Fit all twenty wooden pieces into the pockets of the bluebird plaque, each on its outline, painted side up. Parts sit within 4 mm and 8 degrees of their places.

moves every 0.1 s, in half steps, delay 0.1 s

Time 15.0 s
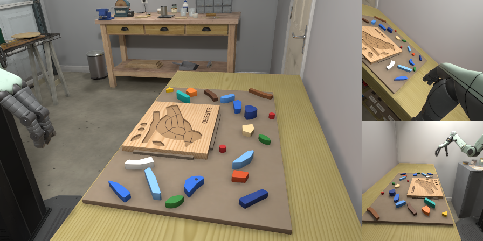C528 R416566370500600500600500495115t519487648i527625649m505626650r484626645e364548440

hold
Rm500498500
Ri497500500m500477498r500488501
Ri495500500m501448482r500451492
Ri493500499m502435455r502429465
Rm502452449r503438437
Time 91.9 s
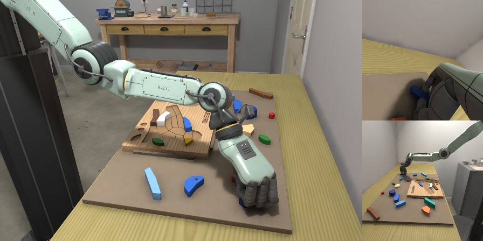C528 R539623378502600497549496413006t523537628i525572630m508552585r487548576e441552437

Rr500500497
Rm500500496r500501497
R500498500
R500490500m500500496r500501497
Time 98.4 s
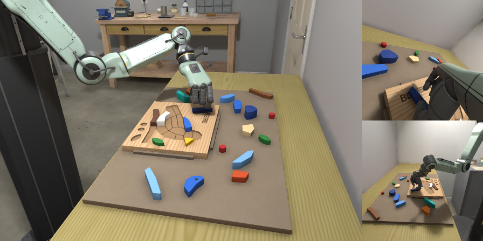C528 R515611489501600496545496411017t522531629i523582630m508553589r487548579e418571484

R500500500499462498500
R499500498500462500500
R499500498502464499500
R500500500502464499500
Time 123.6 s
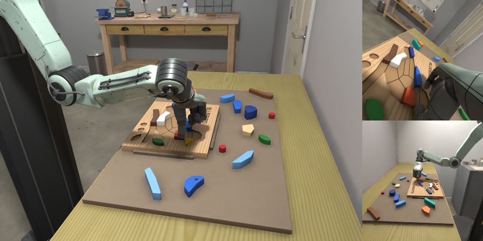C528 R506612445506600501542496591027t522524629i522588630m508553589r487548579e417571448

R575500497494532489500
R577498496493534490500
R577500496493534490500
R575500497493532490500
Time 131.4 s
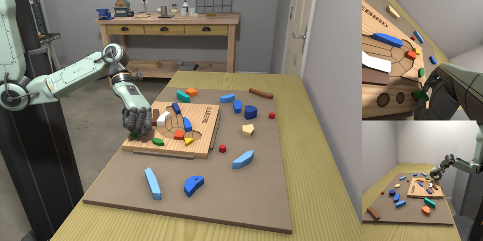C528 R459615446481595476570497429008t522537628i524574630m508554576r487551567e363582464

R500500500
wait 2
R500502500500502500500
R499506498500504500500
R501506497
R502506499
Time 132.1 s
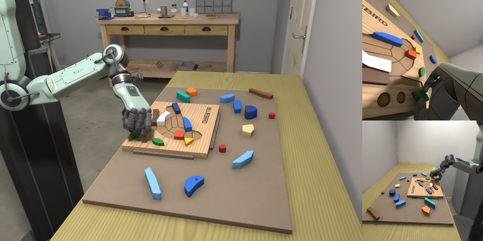C528 R458616445480595477569497427008t522537628i524574630m508554576r487551567e364582464

R500508500t501504499
R498508501
hold
R500502500
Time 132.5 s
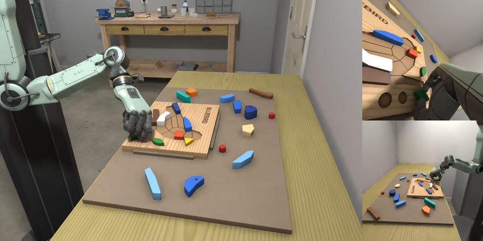C528 R458617445480595477569497427008t523536628i524574630m508554576r487551567e363582464

hold
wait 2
R500500500t500502499i500497499
R500502500t499500500i500499500
Rt500499500i500501500
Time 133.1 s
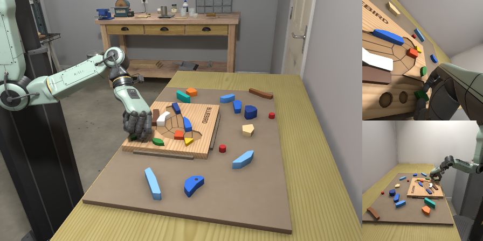C528 R459617445480595477569497427008t523536628i524574631m508554576r487551567e363582464

hold
Rt500499500i500501500
Rt500498500i500501500
Rt500497501i500501500
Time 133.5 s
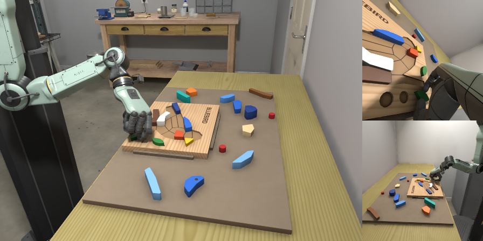C528 R459617445480595477569497427011t523535629i524575630m508554576r487551567e363582464

R500498500t500496500i499504500
R500492500t500493501i499509500m500499505r500498504
R499482498t500492500i499510500m500498508r500497507
R501474497t500495500m500498509r500498509
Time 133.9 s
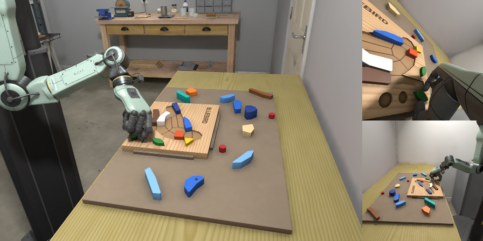C528 R458615445480595477569497427021t523527629i523583631m508552581r487549571e364582464

R509476489m500500507r500499507
R519488475501500497500m500501505r500500505
R535496457504500494500m500501504r500500503
R550498440506498492500r500500502
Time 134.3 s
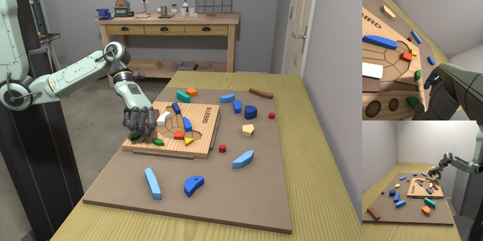C528 R463612440482596479569497427025t522525629i522587631m508552588r487548578e367582465

R559500428508498491500
R563500423510498491500r500500501
R566498418509498489500
R567498415506498487500
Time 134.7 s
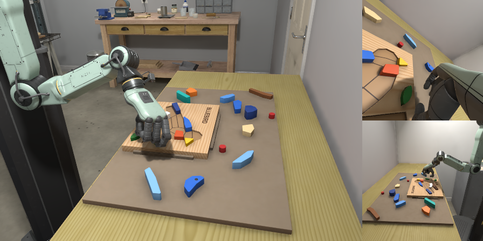C528 R477612423488598486569498428025t523525629i522587631m508552590r487548580e379582465

R566498418506496487500
R566498418509496489500
R565498420509498489500
R562500425507498489500
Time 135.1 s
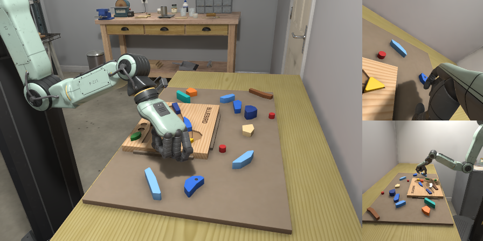C528 R492612406496600493571498429025t523525629i522587631m508552590r487548580e393580458

R553502437505498490500
R540502449504500492500
R528506464502500493500
R520512477503500495500
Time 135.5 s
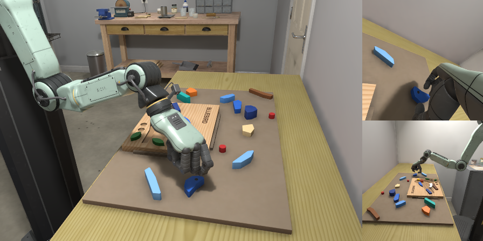C528 R502613394501600497571497430025t523525629i522587631m508552590r487548580e402578452

R513514487
R506514494
R503510497
R500504500
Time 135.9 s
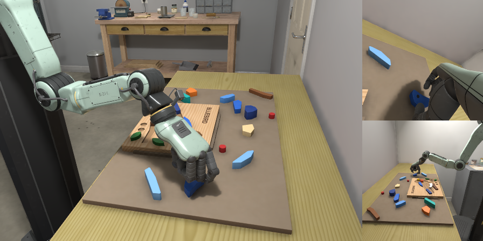C528 R504616392502600498571497430025t523525629i522587631m508552590r487548580e403577450

hold
hold
hold
R500508500
R501516502499498498500
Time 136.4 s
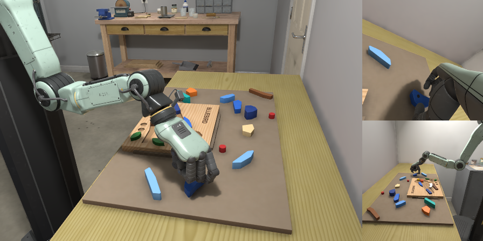C528 R504616392502600497571497430025t523525629i522587631m508552590r487548580e403577451

R501520502
R500520500500500500500
R500516500
R500510500
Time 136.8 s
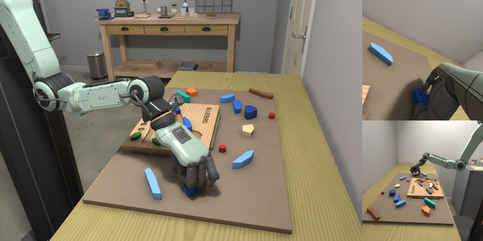C528 R504621392503600497572496430025t523525629i522587631m508552590r487548580e402577451

hold
hold
R498500501
hold
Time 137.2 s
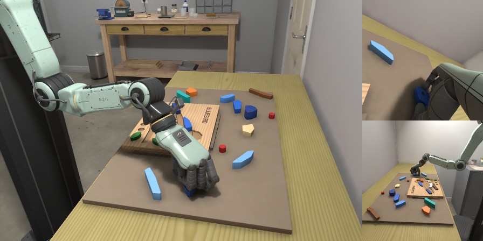C528 R504621392503600497572496430025t523525629i522587631m508552590r487548580e402578451

Rt500502500i500498500
Rt500505500i501495500
Rt500505500
Rt500504500i501495500
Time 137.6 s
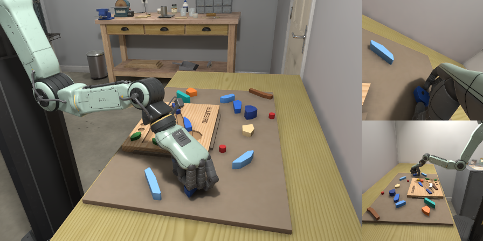C528 R504621392503600497572496430019t523529629i523583631m508552590r487548580e402578451

Ri500495500
Rt500502500i500495500
Rt499502500i500495500
Rt500500499i500499500
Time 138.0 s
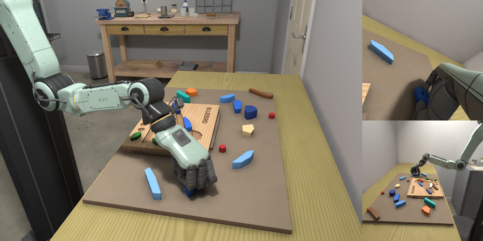C528 R504621392503600497572496430014t522531629i523578631m508552590r487548580e402578451

Rt500501499i500498499m500500499r500500499
Rt501503498i501496498m500500496r500500497
Rt501505498i501495497r500500496
Ri501495498m500500496
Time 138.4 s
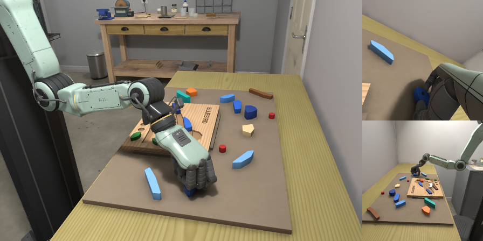C528 R504621392503600497572496430013t523533628i524577630m508553586r487549577e402578451

Rt500505498i501493498m500500496r500500497
Rm500500496r500500497
Rm500500496r500500497
Rm500500496r500501497
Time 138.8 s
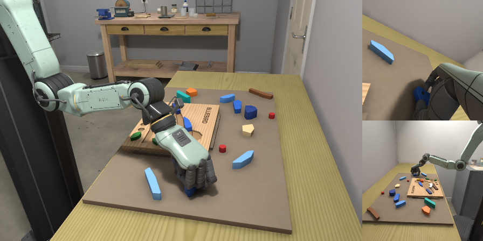C528 R504621392503600497572496430012t523533629i523577631m508553582r487549573e402578451

R500492500m500500496r500501497
R500480500
R501468504m500501497r500501497
R501460510500502500500
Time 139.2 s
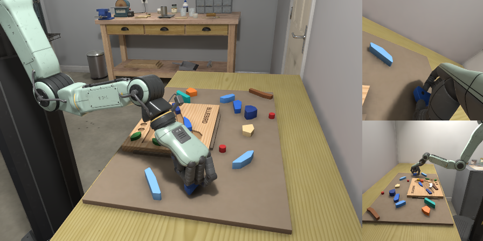C528 R504617393503600497571496430013t523533629i523577631m508553578r487550570e402577451

R504460526500506500500
R506468544501508502500r500501498
R508482563501512502500
R510494577500516500500
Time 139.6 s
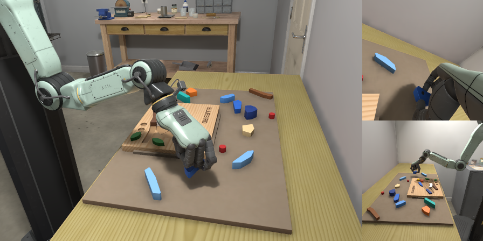C528 R505611402503600497567496426013t523533629i523577631m508554576r486551568e403578454

R514500588500516500500
R514500594501518502500
R514500594503518501500
R514500596502518499500
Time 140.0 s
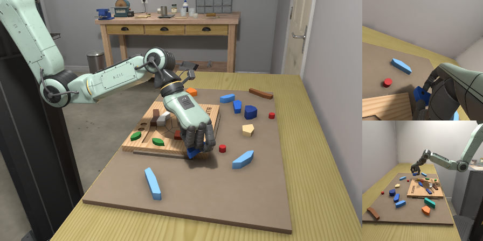C528 R508610422502600497556496417013t523533629i523577631m508554576r486551567e404578461

R514500596503518501500
R514500596501518502500
R514500594501520502500
R514500594503520501500
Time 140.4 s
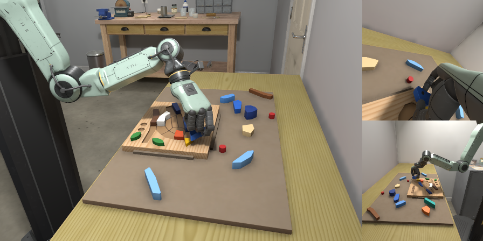C528 R510610444502600497543496410013t523533629i523577631m508554576r486551567e409576468

R512500595503518501500
R512500595503518501500
R514500596502518499500
R514500594500518500500
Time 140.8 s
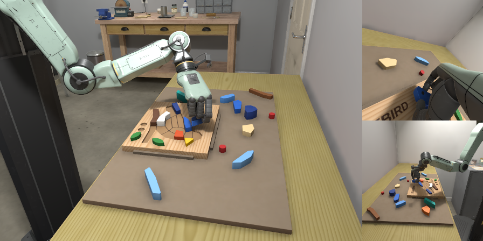C528 R513611465502600497529497404013t523533629i523577631m508554576r486551567e417572476

R512500591501516502500
R512500582503516501500
R509502566503514501500
R506504551503510501500
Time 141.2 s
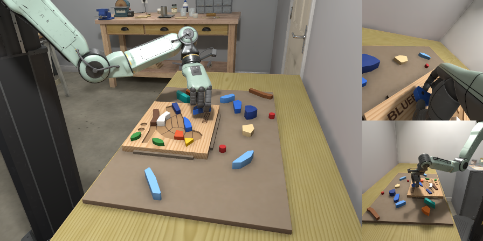C528 R515611483501600497517497401013t523533629i523577631m508554576r486551567e426566485

R505508534502506499500
R504512524502504499500
R502516512
R502514506
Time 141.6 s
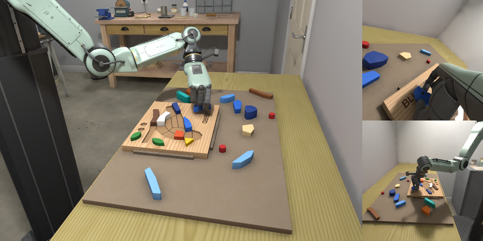C528 R516614489500600498513497401013t523533629i523577631m508554576r486551567e428564488

R501506502500500500500
hold
hold
hold
R499504498
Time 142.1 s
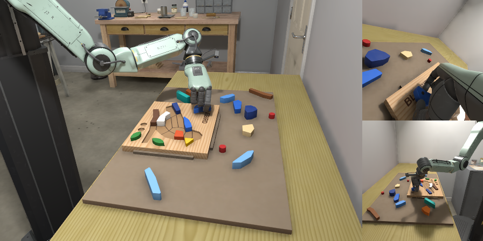C528 R516614490500600497513497401013t523533629i523577631m508554576r486551567e428564488

R499506498
hold
R500502500
hold
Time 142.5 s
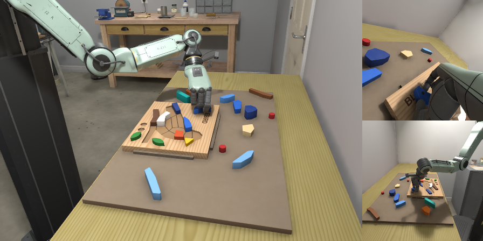C528 R516615489500600498513497401013t523533629i523577631m508554576r486551567e428564488

hold
R500500500
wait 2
R500502500t500502499i501496498
Rt501500500i500499500
Rt500499500i500501500
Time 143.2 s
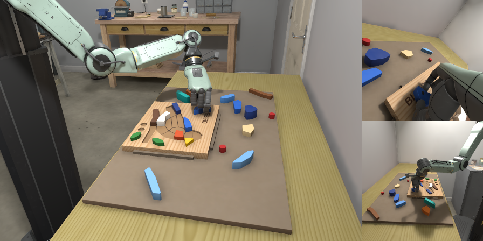C528 R516616489500600497513497401013t523533629i524577631m508554576r486551567e428564488

hold
Rt500499500i500501500
Rt500498500i500501500
hold
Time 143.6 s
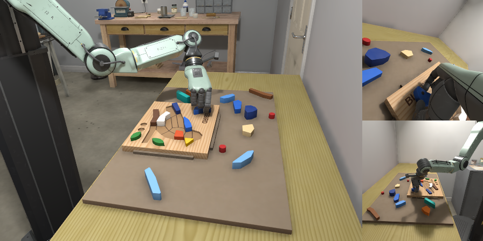C528 R516616489500600497513497401015t523532629i523579631m508554576r486551567e428564488

R500498500t500495499i500504499
R500492500t499496500i499506500m500499506r500498505
R500480500t499498500i499505500m500498509r500497508
R500470500m500498509r500498510
